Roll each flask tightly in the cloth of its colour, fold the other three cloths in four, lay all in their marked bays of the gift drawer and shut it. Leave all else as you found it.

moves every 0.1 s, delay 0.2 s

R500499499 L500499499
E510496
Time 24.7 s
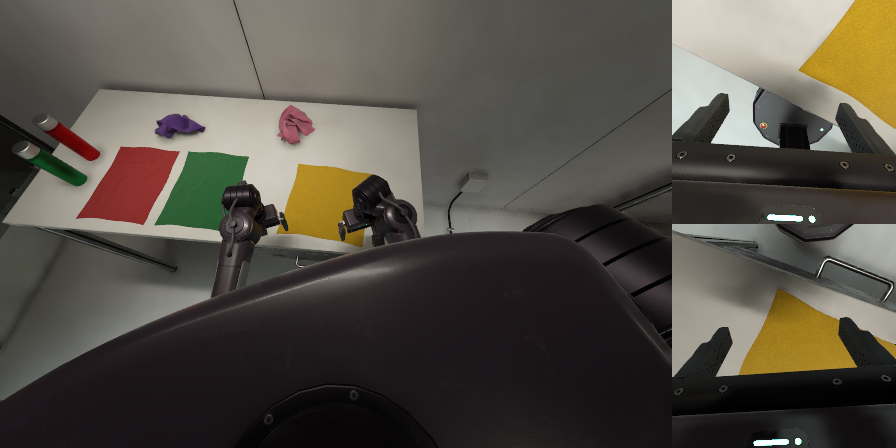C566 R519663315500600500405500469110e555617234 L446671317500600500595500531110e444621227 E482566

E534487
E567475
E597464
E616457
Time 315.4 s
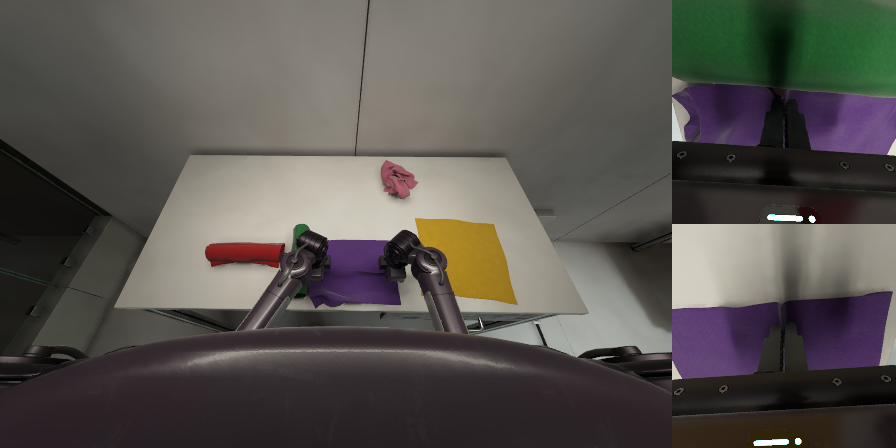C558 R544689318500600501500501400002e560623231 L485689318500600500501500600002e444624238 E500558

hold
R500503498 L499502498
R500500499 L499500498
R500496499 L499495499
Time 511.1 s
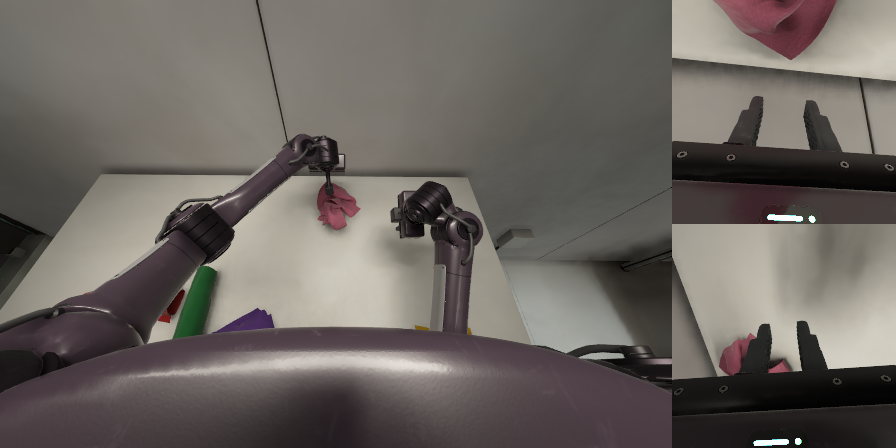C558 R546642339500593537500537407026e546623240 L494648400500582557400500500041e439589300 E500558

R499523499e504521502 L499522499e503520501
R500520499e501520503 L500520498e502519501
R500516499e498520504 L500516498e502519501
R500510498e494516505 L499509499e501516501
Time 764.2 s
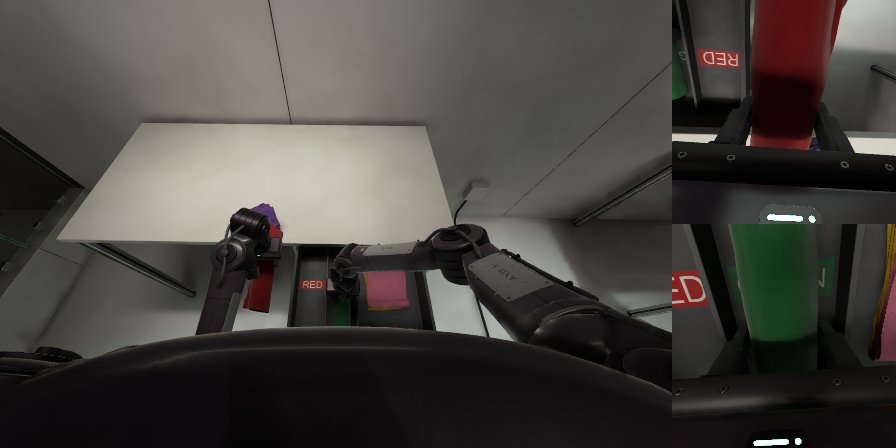C558 R505719308498600500600502498065e559597294 L448663317490600500400490500057e440623228 E500558

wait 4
R500500499
hold
hold
hold
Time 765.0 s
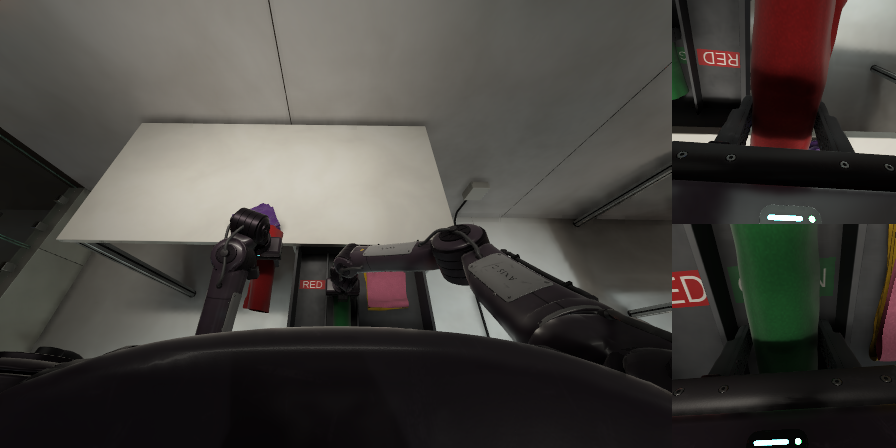C558 R505719308498600500600502498065e559597293 L448663317490600500400490500057e440623228 E500558

R501497499
R501493499
R500488500
R500484500
R501482499
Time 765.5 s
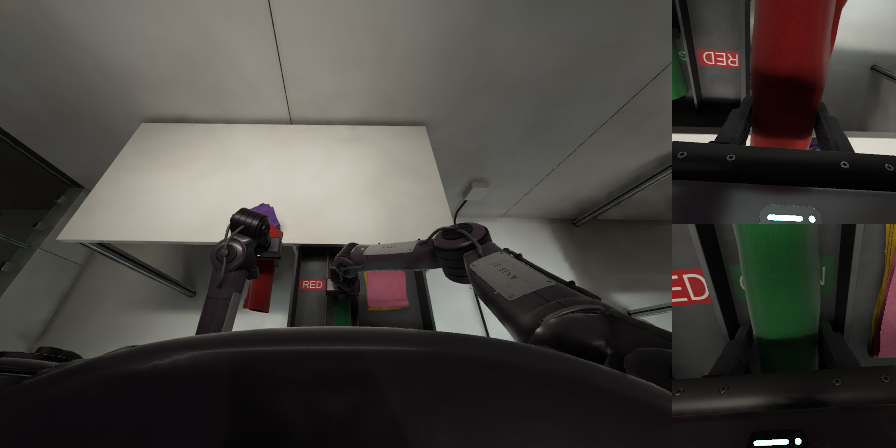C558 R505717308498600500600502498065e560596295 L448663317490600500400490500057e440623228 E500558

R501481499
R501481499
R501482499
R500487499
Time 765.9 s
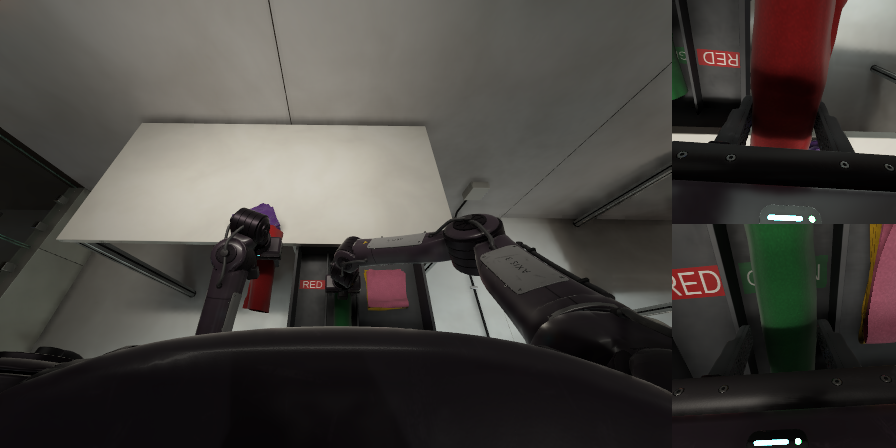C558 R505708308498600500600502498065e565592297 L448663317490600500400490500057e440623228 E500558

R500492499
hold
hold
hold
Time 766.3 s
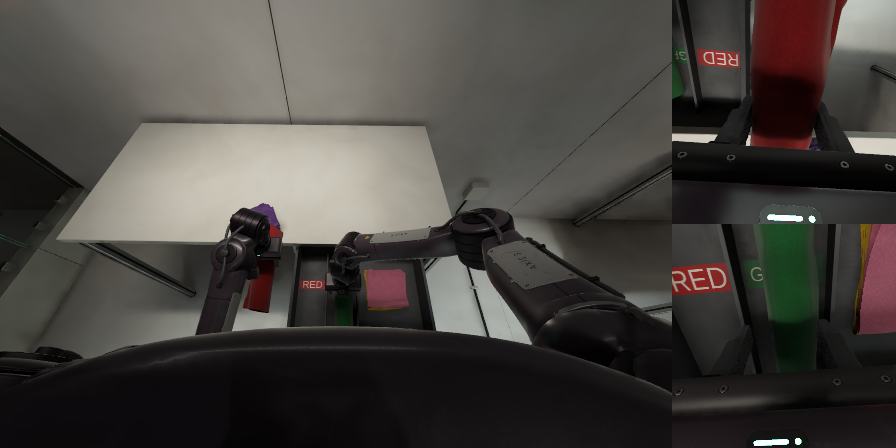C558 R505704308498600500600502498065e566590298 L448663317490600500400490500057e440623228 E500558

hold
hold
hold
R501496499 L501498498
R501493499 L502498496
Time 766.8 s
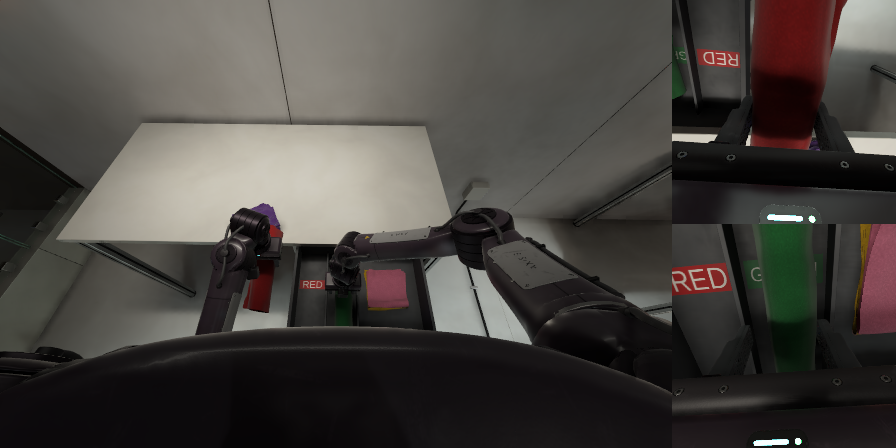C558 R505705308498600500600502498065e566590298 L448663317490600500400490500057e440623228 E500558

R501488499 L504498494500500501500
R501483498 L505499492
R503477499 L507499489500501501500
R504472500 L509499488500501502500
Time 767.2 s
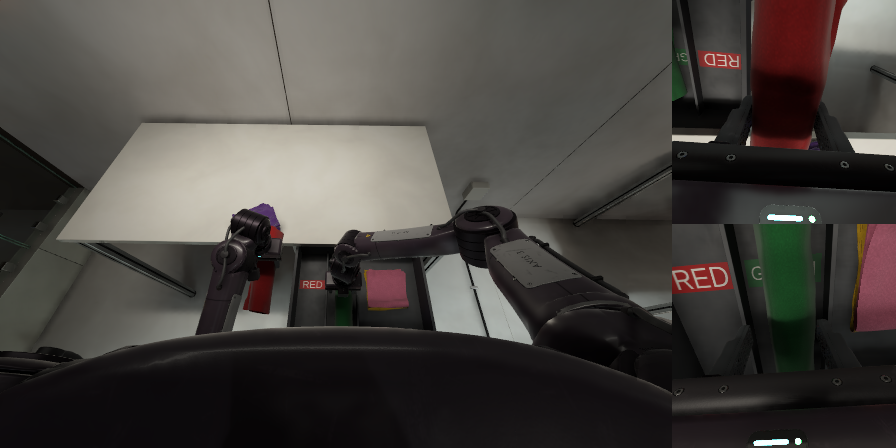C558 R505701307498600500600502498065e568588299 L449663315489599500401489500057e439623227 E500558

R506471499 L511499489500501502500
R508471500502500499500 L513500492500501502500
R513473502505500499500 L517502496500500502500
R518476504507499499500 L520504499
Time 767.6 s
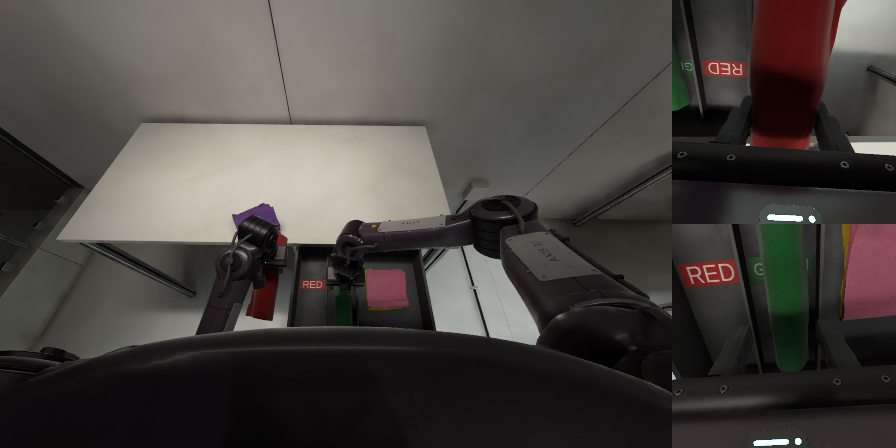C558 R507689308498600501600502498065e574582301 L453663311487599500401487502057e435622225 E500558

R521479506508499499500e521483501 L521505499500500501500
R524481506508500499500 L521507499
R526484507507500499500 L520509499501500501500
R526487507507499500500 L519509499
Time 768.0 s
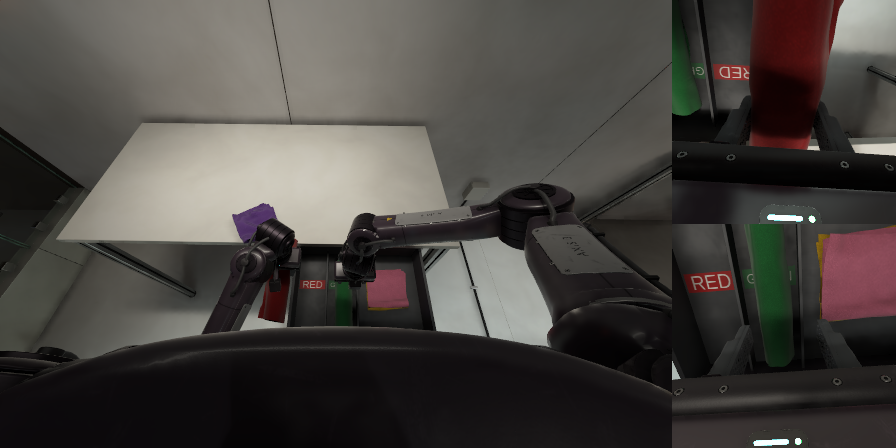C558 R515678310499599512600501499065e584575301 L461665310484599500401484502057e433622229 E500558

R527490508508499500500 L516510499500500501500
R529493507508500499500 L515512499
R529495508509500499500 L513513499
R529498508509500500500 L510514499500500500500
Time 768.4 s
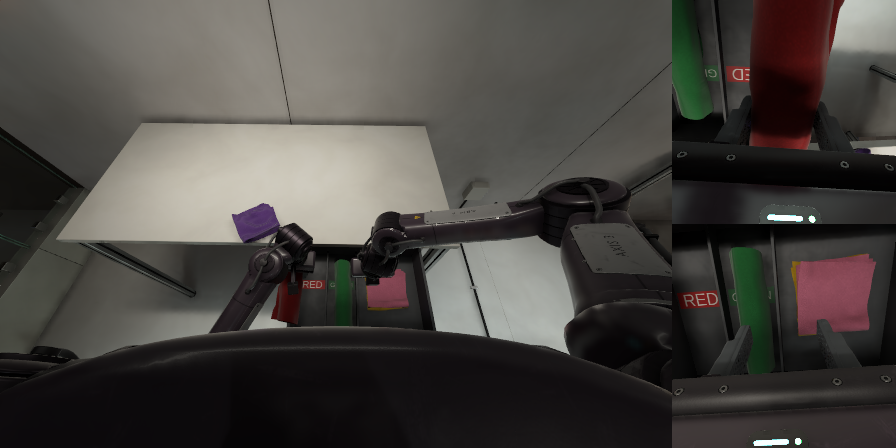C558 R527673314500597523600500500065e596570296 L469670310483598500402483502057e433623233 E500558

R529499507509500500500e527488483 L508514499500500501500
R529499507510500500500e524487482 L508515499
R528499508510500500500 L506517499
R527499506508500500500e524494476 L505517499
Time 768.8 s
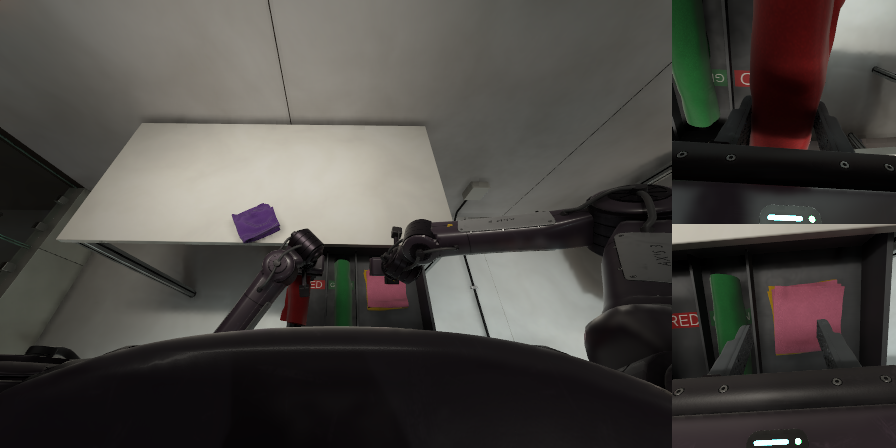C558 R540672318500593537600500500065e608565288 L474677310482598500402482502057e432622236 E500558

R523499506507500500500e521499475 L503514498
R518499504506500500500e516501478 L502511499501500501500
R512499502504500500500e511501484 L501507500
R506499501502500500500e506502490 L499504499
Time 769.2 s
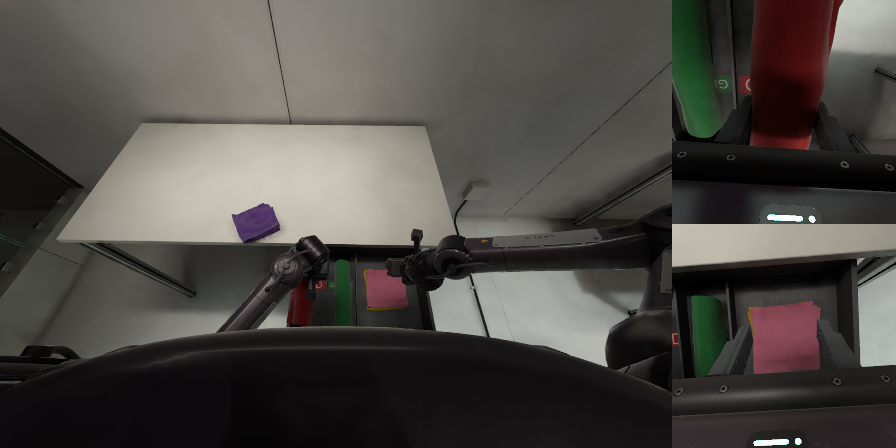C558 R552672321501588547600500499065e616564278 L476685310481598500402481502057e431622239 E500558

R502499500 L499502499
R500499499501500500500
hold
hold
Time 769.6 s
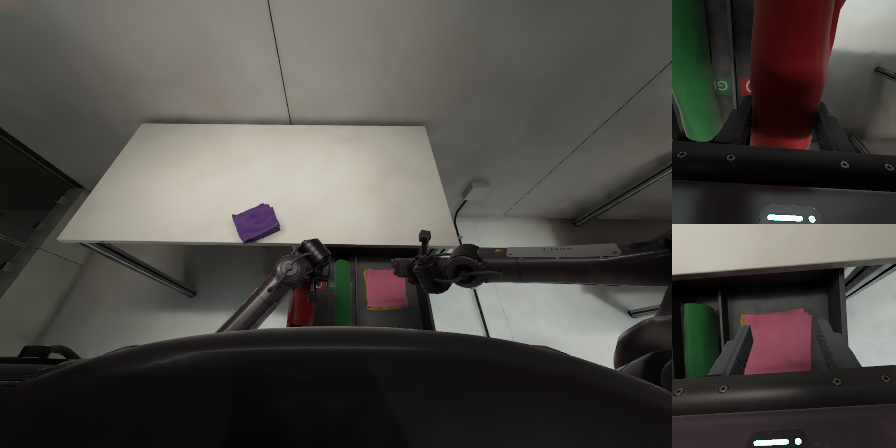C558 R555672321501587550600500499065e618564275 L476687310481598501402481502057e431622239 E500558

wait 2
R498500499
R497500499 L498500499
hold
R499499499
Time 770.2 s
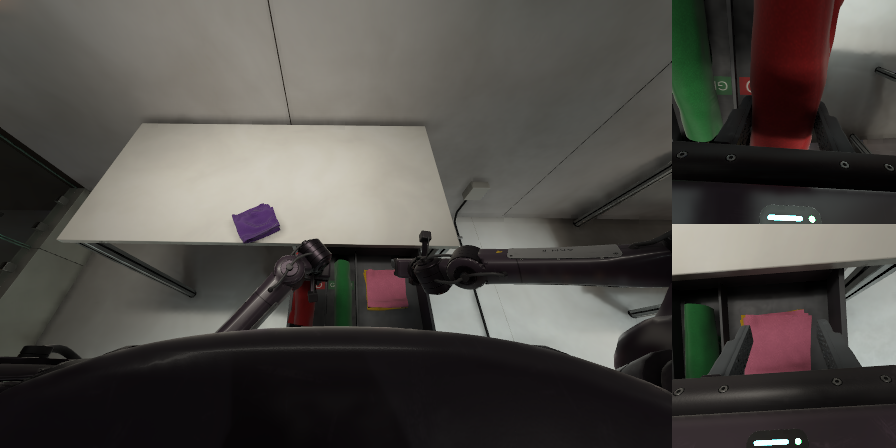C558 R554672321501587550600500499065e618565275 L476687310481598501402481502057e431622239 E500558

hold
hold
L500500499500500499500
L501503500500500497500
L502507501500500495500
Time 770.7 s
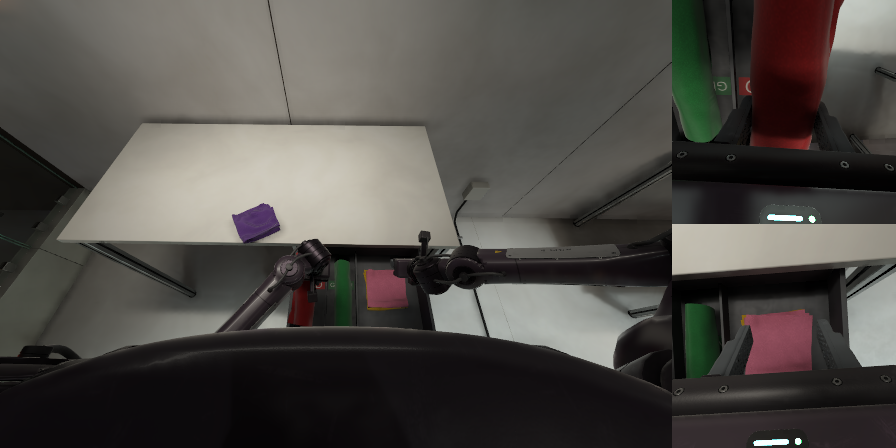C558 R554672321500587550600500500065e618565275 L476687310481598501402481502057e431622239 E500558

L503510501500501494500
L503514501500501492500
L503518500500500491500
L502519499500500493500
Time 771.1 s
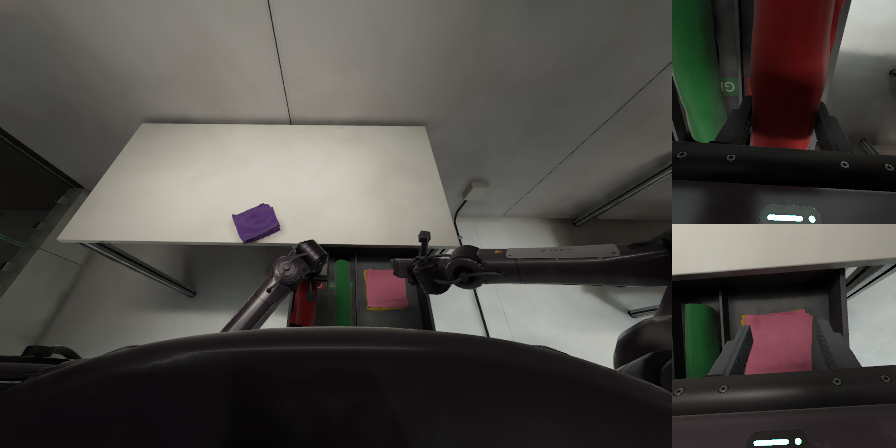C558 R554672321501587550600500499065e618565275 L477692311491600500400491502057e434623236 E500558

L500520499500500496500
L500520499
L499519500501500498500
L499519500501500498500e504501503
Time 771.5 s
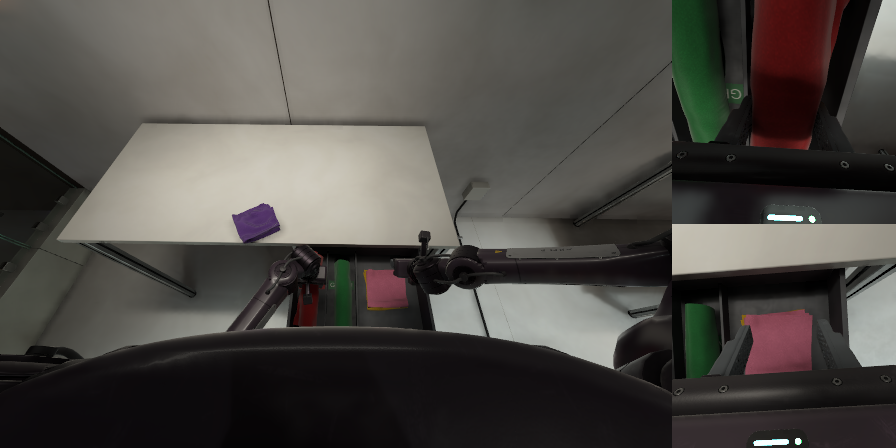C558 R554672321501587550600500499065e618565275 L478702311498600500400498502057e436623236 E500558

L499519499500500498500
L499519498500500498500
L497518499500500498500
L497515499500500498500
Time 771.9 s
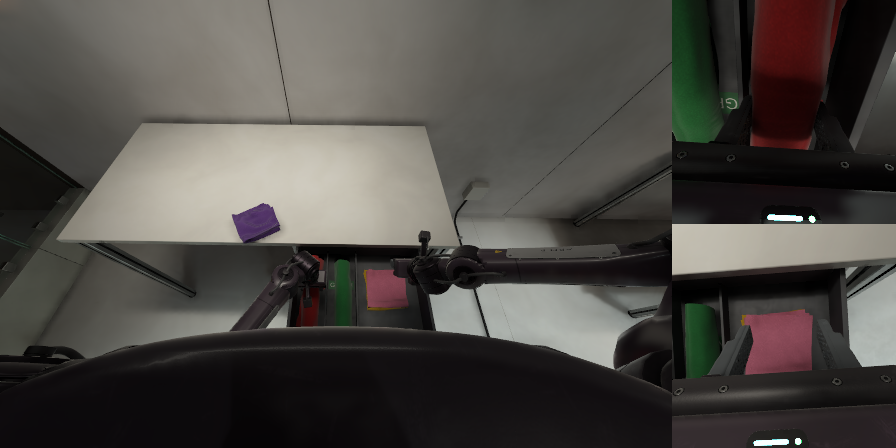C558 R554672321500587550600500499065e618564275 L478711311501600500400501502057e437623237 E500558

L497511500
L498507500501500499500
L498504499
L499502498500500499500
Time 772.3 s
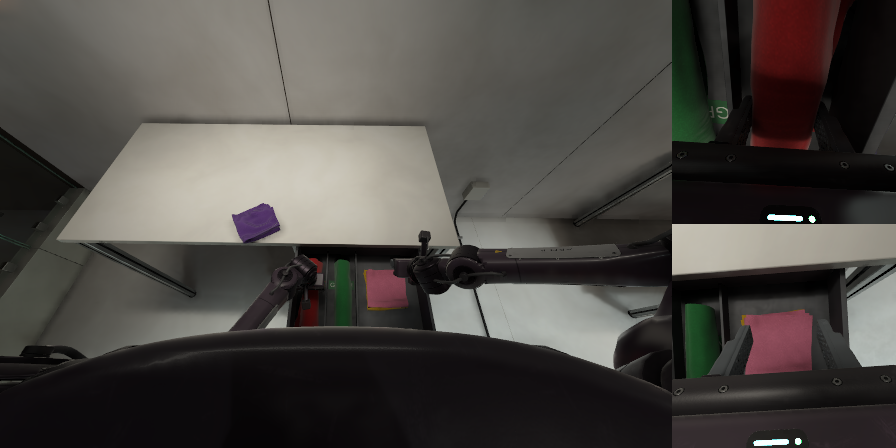C558 R554672321501587550600500499065e618564275 L477717311503600500400503502057e438623239 E500558

L499500499
hold
hold
hold
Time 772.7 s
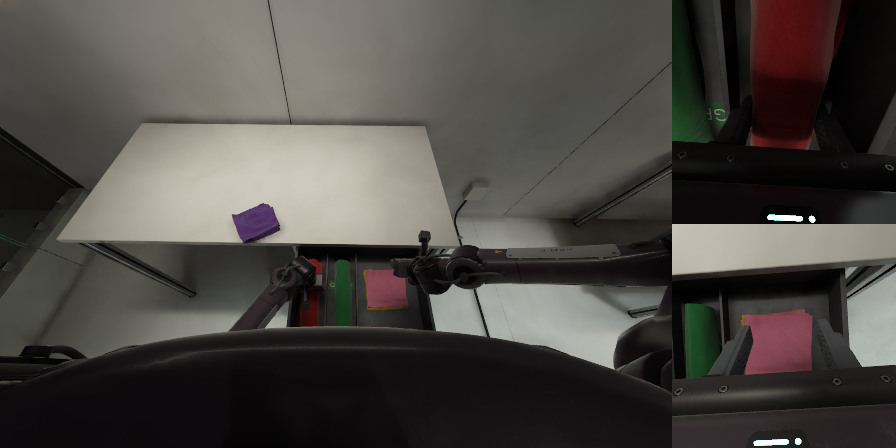C558 R554672321501587550600500499065e618564275 L477717311504600500400504502057e438623239 E500558

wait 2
L499500499
L499502499
L500502499
L500502499
L499502499
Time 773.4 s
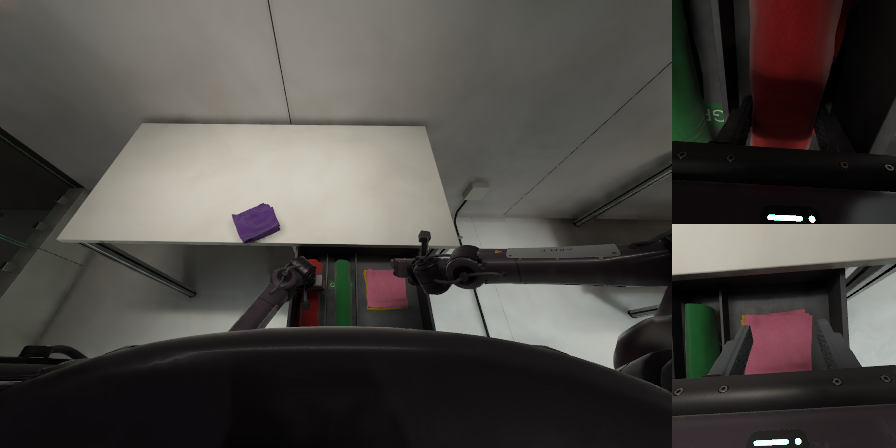C558 R554672321501587550600500499065e618564275 L477718311504600500400504502057e438623239 E500558

L499499499
hold
L499499499
hold
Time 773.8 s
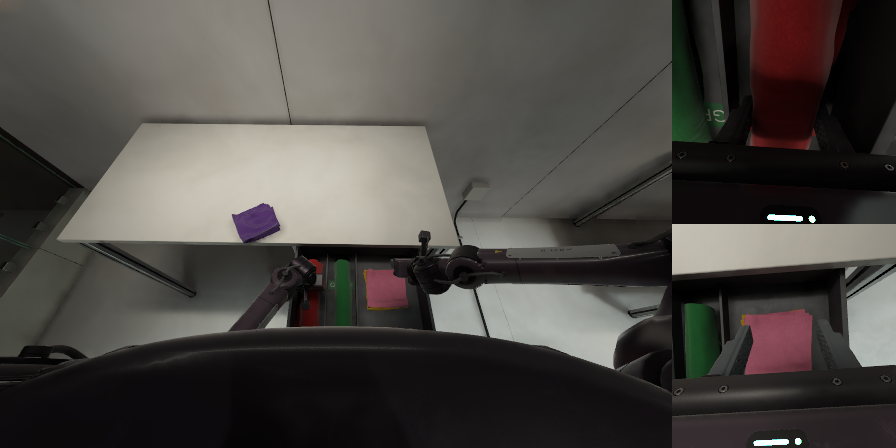C558 R554672321501587550600500499065e618565275 L477718311504600500400504502057e438623240 E500558

hold
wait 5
L499500499
L499501499
hold
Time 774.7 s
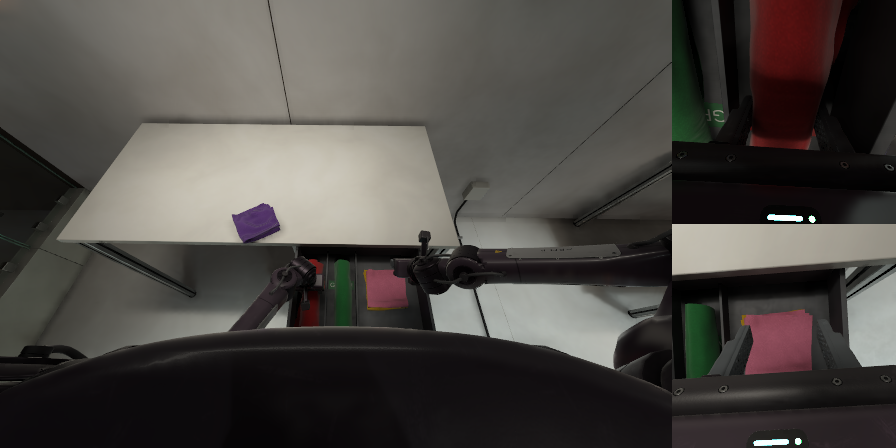C558 R554672321501587550600500499065e618564275 L477718311504600500400504502057e438623239 E500558

L500501499
hold
L499501499
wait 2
R499498499 L499499499
hold
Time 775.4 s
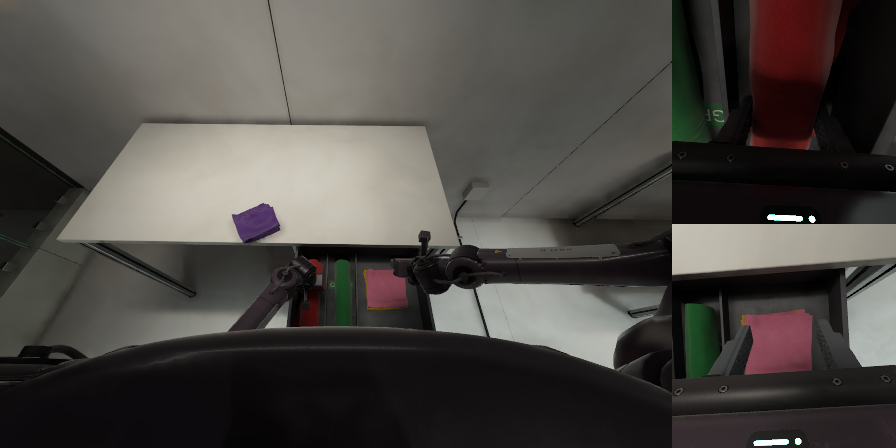C558 R554672322501587550600500499065e618565275 L477718312504600500400504502057e438623240 E500558

hold
hold
L500500499500500500510
L500500499500500500508
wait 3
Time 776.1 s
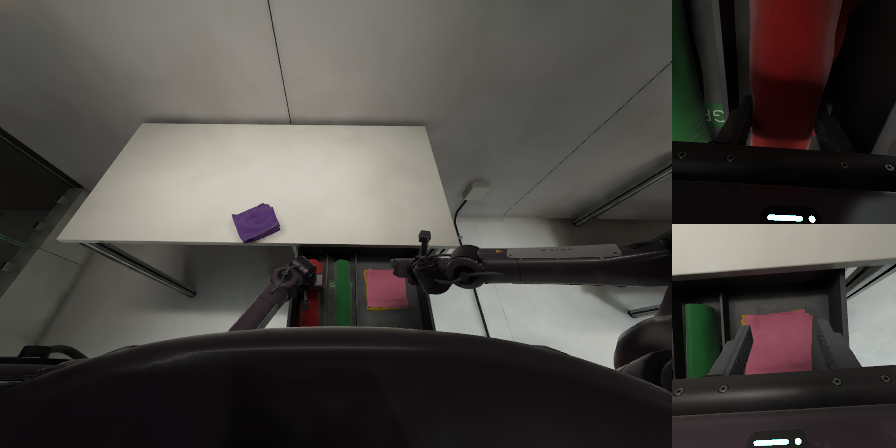C558 R554672321501587550600500499065e618564275 L477718311504600499400504502057e438623240 E500558

L499499500
hold
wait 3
L499498499
L499495498
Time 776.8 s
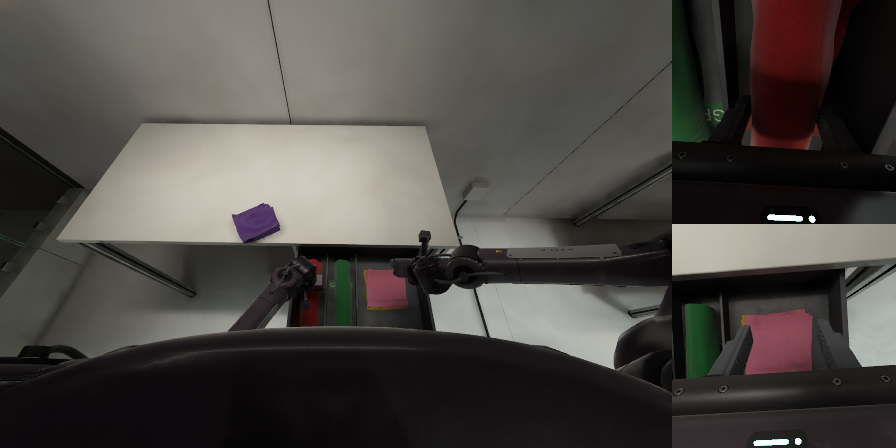C558 R554672321501587550600500499065e618564275 L477718312504600500400504502065e438623240 E500558

L499490498
L499485499
L500482500
L500482499
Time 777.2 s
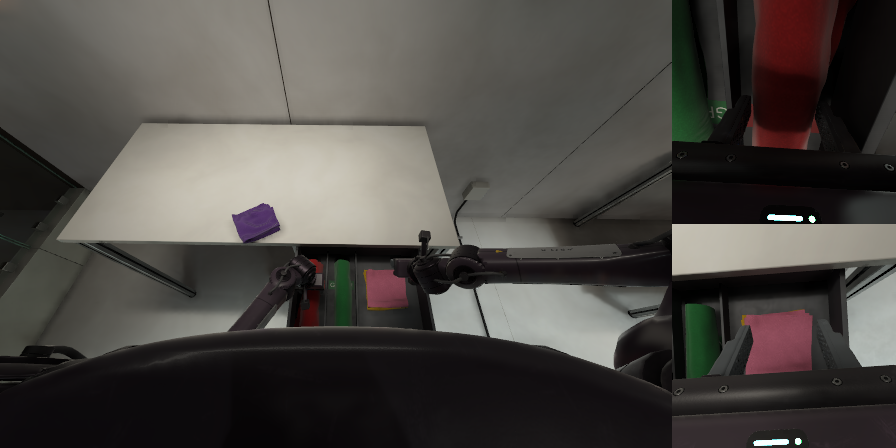C558 R554672321501587550600500499065e618564275 L477714311504600500400504502065e437623238 E500558

L499482499
L499483500
L500488499
L499493499
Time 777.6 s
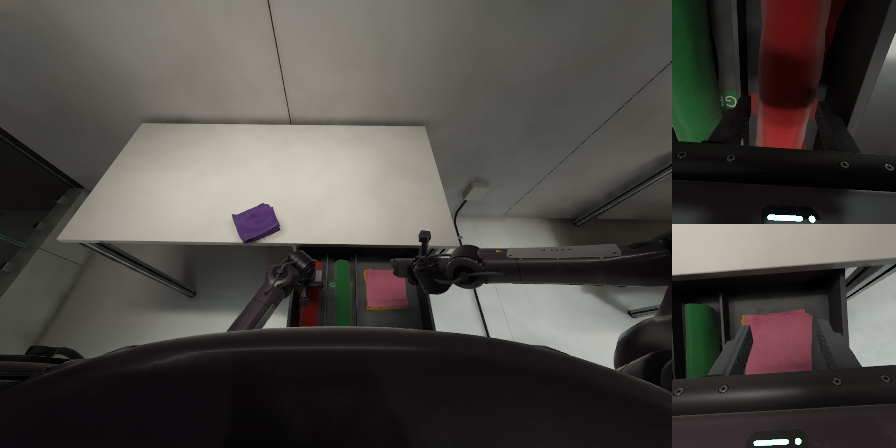C558 R554672321501587550600500499065e618564275 L477706311504600500400504502065e437623235 E500558

L499496499
hold
hold
hold
